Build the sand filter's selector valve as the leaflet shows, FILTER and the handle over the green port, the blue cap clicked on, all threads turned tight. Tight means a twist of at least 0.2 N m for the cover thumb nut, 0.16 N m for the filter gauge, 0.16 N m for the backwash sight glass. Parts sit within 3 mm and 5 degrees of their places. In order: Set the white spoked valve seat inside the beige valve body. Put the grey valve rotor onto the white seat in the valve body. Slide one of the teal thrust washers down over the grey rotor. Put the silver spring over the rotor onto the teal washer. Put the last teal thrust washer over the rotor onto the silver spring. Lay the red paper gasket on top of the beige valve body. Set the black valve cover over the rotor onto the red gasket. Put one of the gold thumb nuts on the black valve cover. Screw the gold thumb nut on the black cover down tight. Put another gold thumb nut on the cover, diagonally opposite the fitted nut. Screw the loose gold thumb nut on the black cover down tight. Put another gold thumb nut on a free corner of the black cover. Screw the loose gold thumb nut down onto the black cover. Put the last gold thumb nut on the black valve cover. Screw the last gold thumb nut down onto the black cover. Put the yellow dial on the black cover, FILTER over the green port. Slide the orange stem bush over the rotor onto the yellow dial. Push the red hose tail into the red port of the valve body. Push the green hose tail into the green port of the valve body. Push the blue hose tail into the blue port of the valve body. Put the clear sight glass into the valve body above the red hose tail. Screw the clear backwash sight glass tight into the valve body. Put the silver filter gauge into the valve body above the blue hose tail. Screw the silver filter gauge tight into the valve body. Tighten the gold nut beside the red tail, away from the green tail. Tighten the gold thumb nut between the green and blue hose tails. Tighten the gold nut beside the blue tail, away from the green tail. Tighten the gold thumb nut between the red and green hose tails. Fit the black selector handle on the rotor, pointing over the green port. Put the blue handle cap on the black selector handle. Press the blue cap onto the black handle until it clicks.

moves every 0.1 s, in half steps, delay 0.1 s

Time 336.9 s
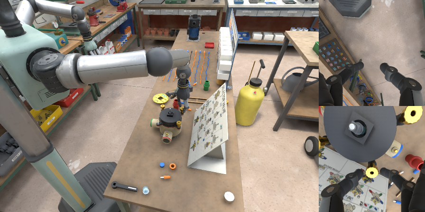C541 R524673449499600498456501590033t500474644i523600631m500524647r477600631e494567390 L376640548500600500428500569032t500526645i523397629m500476647r477400631e306547550

R496498499500398500500m500495500
R498498499500402500500t500504501m500496500r500503497e500500508
R499498498500436500500t500504501m500498500
R499498498500480500500t500505499i500502498m500490497r500502498
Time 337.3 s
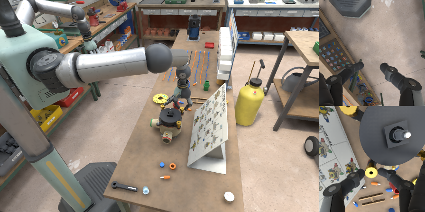C541 R524673449500600498406500535025t500477645i523600632m500519647r477599632e494565391 L376639548500600500428500569032t500526645i523397629m500476647r477400631e306547550

R498498499500540500500t500513495i500499501m500478491r500499500
R498500499500592500500t500518491i500496503m500470485r500496503
R498498499500614500500t500516493i500494505m500474488r500495504
R500498500500620500500t500517493i500493505m500473488r500496503e502518501
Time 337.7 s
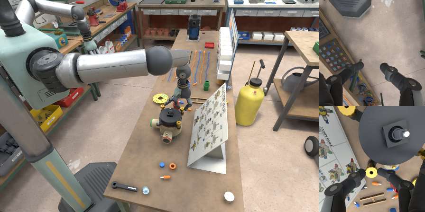C541 R524673449499600498416500555021t500479645i523598633m500518646r477595635e494567390 L376639548500600500428500569032t500526645i523397629m500476647r477400631e306547550

R500498500501620498500t500519493i500493505m500470486r500497502
R500496500501620498500t500520492m500469485
R501498498500618500500i500495503r500499501e501518502
R501498498500618500500i500495503
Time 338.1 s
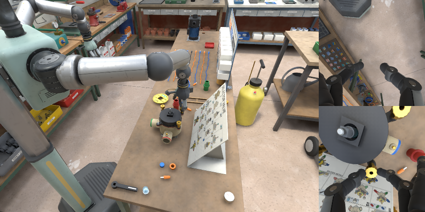C541 R524673449500600499491501600020t500479644i523590639m500517646r477588641e494572388 L376639548500600500428500569032t500526645i523397629m500476647r477400631e306548549

R499496498501620498500m500471486e501508502
R499498498501618498500t500518493i500496502m500472487e501502504
R497498497500618500500
R497496497500614500500t500514495m500478491e501512504
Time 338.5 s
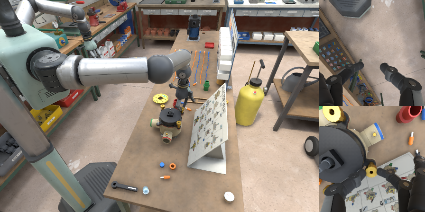C541 R524673449500600499571501571019t500480644i523586642m500517646r477589640e494573388 L377639548500600500428500569032t500526645i523397629m500476647r477400631e306547550

R499496498500576500500t500505498i500501500m500491497
R498492499500530500500t500499500i500502499m500499500
Ri500502499m500500499
Rt500499500m500500499
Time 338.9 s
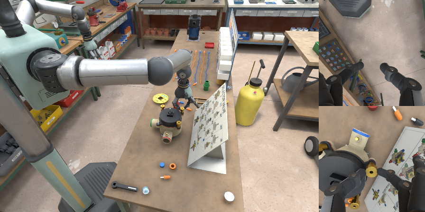C541 R524672449499600498597501522021t500479644i523585642m500518647r477589640e494575388 L377639548500600500428500569032t500526645i523397629m500476647r477400631e306547549

R496498499500500500500t500499500m500500499
Rt500497500m500502500
Rt500496500m500504500
R499498498t500497500m500504500
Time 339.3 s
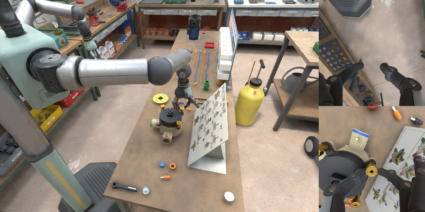C541 R524672449499600498598501522025t500477644i523586642m500520646r477589640e494575388 L376639548500600500428500569032t500526645i523397629m500476647r477400631e306547549

Rt500499500i500502499r500502499
R499496498500482500500t500499500i500509494m500503500r500507495
R496496499500436500500i500511492r500510493e499478510 Le506502502
R496496499500398500500i500510493m500501500
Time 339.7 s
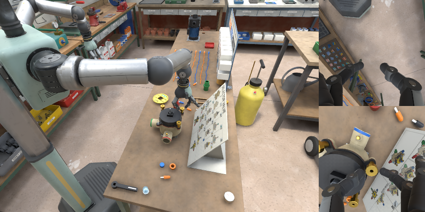C541 R524672449499600498595501532031t500475644i523590639m500524646r477592638e494575388 L376639548500600500428500569032t500526645i523397629m500476647r477400631e306547549

R498496499500382500500i500509492r500507494e501474513
R496500499502382501500i500507494r500506494
R499502498502380501500r500504497
R499504496500380500500i500503498r500504496
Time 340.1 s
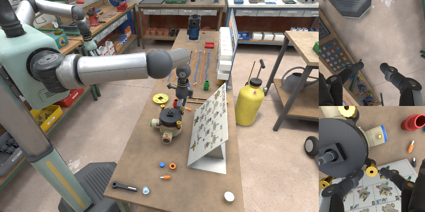C541 R524672449499600499536501593032t500475644i523599633m500524646r477598634e494569389 L376639548500600500428500569032t500526645i523397629m500476647r477400631e306548550

R499502498500382500500
R496500499500380500500t500502500i500504497m500498500r500503497
R496498499500382500500t500504500m500495500r500503498e498478516
R496496499500382500500
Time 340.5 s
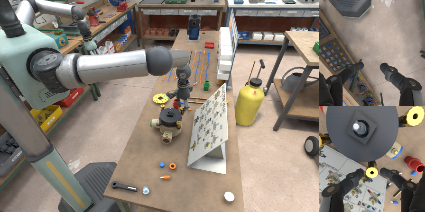C541 R524673449500600499451501587031t500475644i523602630m500524646r477601630e494567390 L376639548500600500428500569032t500526645i523397629m500476647r477400631e306548550

R498496499500380500500t500504500m500495500e498490514
R499498498500400500500t500501500m500499500
R499500498500444500500t500504499i500501499m500494498r500498501
R498500499500500500500t500511496i500498501m500483493r500496504e501518502
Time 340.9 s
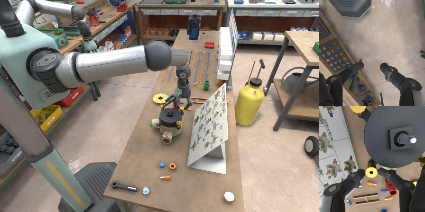C541 R524672449500600499404500528024t500478645i523601631m500520647r477603629e494563391 L376639548500600500428500569032t500526645i523397629m500476647r477400631e306548550

R498498499500562500500t500517493i500495504m500474488r500494505e503532495
R498498499500602500500t500515494i500493506m500479491r500494505
R498498499500614500500t500516494i500494504m500477490r500494505e499516504
R500500500500618500500t500512496m500482493r500494505
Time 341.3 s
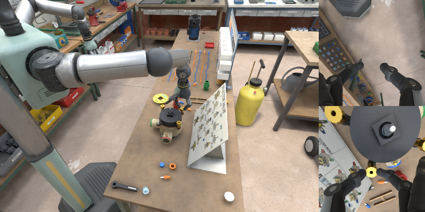C541 R523672449499600499429501570019t500480644i523594637m500516645r477597634e494568389 L376639548500600500428500569032t500526645i523397629m500476647r477400631e306547550

R500500500501618498500t500508498i500499500m500488496r500493505
R501500498501616498500t500503499i500498501m500495498r500497502e500514500
R501500498500618500500t500502499i500499500m500497499r500502498
R501500498500618500500i500501499r500503498
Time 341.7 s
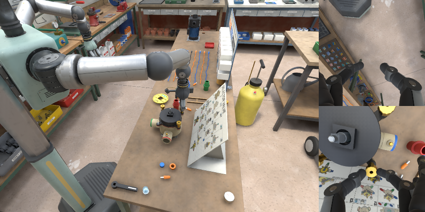C541 R524672449500600499509501600019t500480644i523590638m500517645r477591639e494571388 L376639548500600500428500569032t500526645i523397629m500476647r477400631e306547550

R499502496500616500500i500503498e500518500
R499502496500618500500e501504504
R499500496500616500500t500503500i500503498m500495499r500502498
R499498496500600500500t500502500i500501499m500497499r500502499
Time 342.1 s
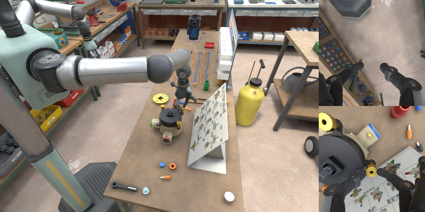C541 R524672449499600499582501558020t500479643i523592637m500517645r477594637e494573388 L376639548500600500428500569032t500526645i523397629m500476647r477400631e306548550

R499498496500556500500t500501500i500499501m500499500r500501500
R497496495t500499500m500501500
Rt500498500
Rm500501500
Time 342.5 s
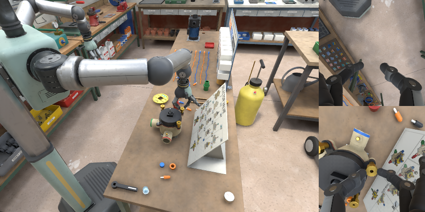C541 R524672449499600499597501526021t500480644i523592637m500518646r477595636e494575387 L376639548500600500428500569032t500526645i523397629m500476647r477400631e306548550

Rt500497500m500501500
R498498499m500502500
Rt500499500m500502500
Rr500501499
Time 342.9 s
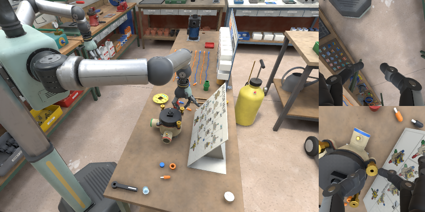C541 R524672449499600499597501526025t500477644i523592638m500520646r477593637e494575387 L376639548500600500428500569032t500526645i523397629m500476647r477400631e306548550

R498498499t500499500i500503497m500503500r500504497
R498498501t500498501i500507495r500507494
Rt500497501i500509493m500503501
R498498499r500507494
Ri500504497r500507494
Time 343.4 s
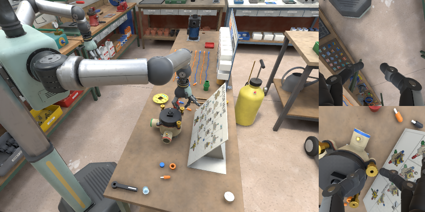C541 R524672449499600499597501526029t500476644i523598633m500523646r477596635e494575387 L376639548500600500428500569032t500526645i523397629m500476647r477400631e306548549

R499498498500498500500i500504496r500507494
R499498498500466500500i500504496r500504496e499486510
R499498496500426500500i500502498r500502498
R499496498500404500500r500501499
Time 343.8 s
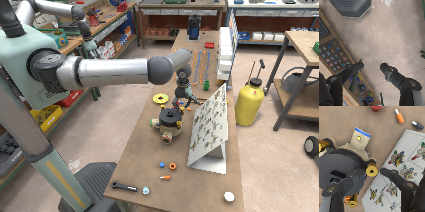C541 R524672449499600499594501535032t500475645i523602630m500524647r477602630e494573388 L376639548500600500428500569032t500526645i523397629m500476647r477400631e306548550

R497498497500400500500
R498498499500396500500
R498500499500398500500e501484511
R496500499500398500500
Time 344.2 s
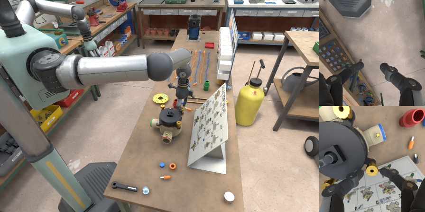C541 R524672449499600499546502589032t500474645i523603629m500524647r477603629e494571388 L376639548500600500428500569032t500526645i523397629m500476647r477400631e306548550

R499498498500400500500
R499498498500398500500
R496500499500398500500e498482514
R497500497500398500500
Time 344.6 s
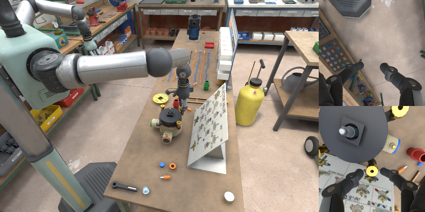C541 R524672449500600499472501596032t500474645i523602629m500524647r477603629e494567389 L376639548500600500428500569032t500526645i523397629m500476647r477400631e306548550

R498498499500402500500t500501500m500499500e499498510
R498502499500432500500t500502500m500496499
R499508498500472500500t500500501m500499500
R499506498500494500500t500503500m500496500
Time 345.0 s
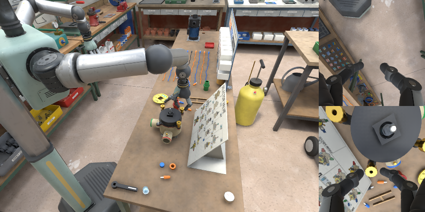C541 R524672449500600498419501558030t500475645i523602629m500523647r477603629e494566390 L376639548500600500428500569032t500526645i523397629m500476647r477400631e306547550

Rt500505500m500496500
hold
Rt500505500m500496500
Rt500509497i500498502m500485495r500498502
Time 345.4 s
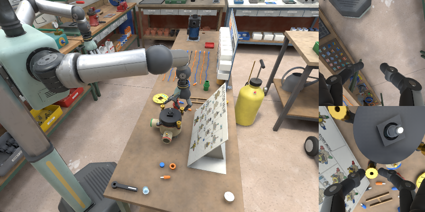C541 R524673449500600498417501556024t500478645i523602629m500520646r477603629e494566390 L376639548500600500428500569032t500526645i523397629m500476647r477400631e306547550

Rt500520491i500494505m500469485r500495505
Rt500528485m500459474r500494505
Rt500526487i500494505m500463478r500493505
R498498499500516500500t500526487i500494505m500462478r500494505
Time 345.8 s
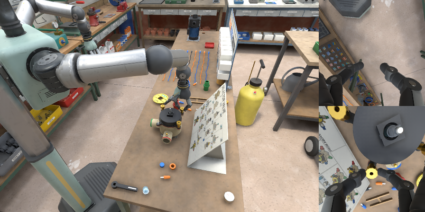C541 R524673449500600498417501556019t500480644i523598633m500517646r477599632e494566390 L376639548500600500428500569032t500526645i523397629m500476647r477400631e306547550

R498496499500538500500t500526487i500494505m500461477r500493505
R498496499500548500500t500527487i500493505r500493504
R498496499500548500500r500493504
R498496499501532498500t500526487r500493504
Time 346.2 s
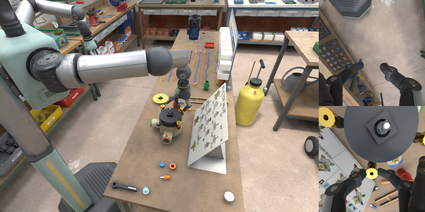C541 R524674449499600498432501573018t500481644i523592638m500517646r477591639e494568390 L376639548500600500428500569032t500526645i523397629m500476647r477400631e306547550

Ri500497502r500493504
R499496498500502500500i500496502r500493504
hold
R498496499500502500500r500495502
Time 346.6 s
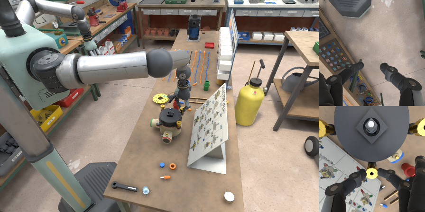C541 R524674449499600499443501582018t500481644i523587641m500517646r477583643e494569389 L376639548500600500428500569032t500526645i523397629m500476647r477400631e306547550

R498496499500516500500i500497502
R500496500500536500500i500496502
R500496500501546498500
R500496500501548498500
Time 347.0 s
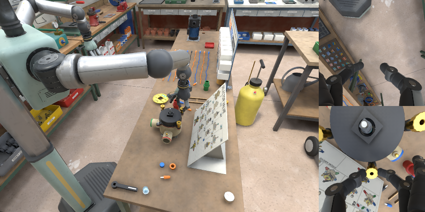C541 R524674449499600499454501589018t500481644i523583643m500517646r477578645e494569389 L376639548500600500428500569032t500526645i523397629m500476647r477400631e306547550

R500496500500534500500
Ri500498501m500462478
hold
hold
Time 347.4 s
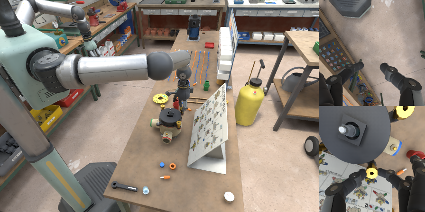C541 R524674449499600499476501597018t500481644i523581644m500517646r477578645e494571389 L376639548500600500428500569032t500526645i523397629m500476647r477400631e306547550

R499496498501520498500e500496508 Le502500501
R500496500501538498500
R500496500500546500500
R501496498500544500500
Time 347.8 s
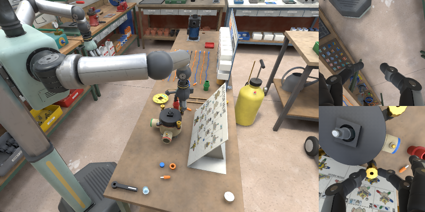C541 R524674449499600499490501599018t500481644i523579645m500517646r477578645e494570389 L376639548500600500428500569032t500526645i523397629m500476647r477400631e306548550

R499496498500526500500
R498496499500510500500
hold
hold
